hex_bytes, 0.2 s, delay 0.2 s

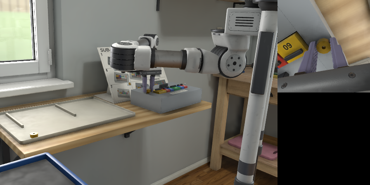R 55 313 1311, 0 100 -1, -89 0 -45, 25. Base. Camera 407, 1 24 97, 100 -4 0

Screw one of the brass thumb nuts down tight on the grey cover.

8008008008037FF81AD4E800800800
